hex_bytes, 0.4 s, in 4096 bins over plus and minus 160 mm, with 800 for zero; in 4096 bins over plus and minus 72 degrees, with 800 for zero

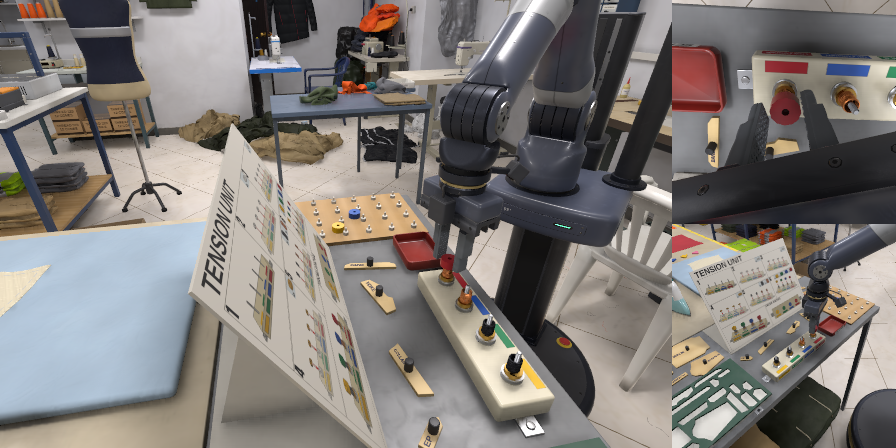R 175 341 482, 0 100 0, 49 0 -87, 33. Base. Camera 419, -1 50 87, 100 2 0

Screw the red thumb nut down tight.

7FC80A8028018027F4D39800800800
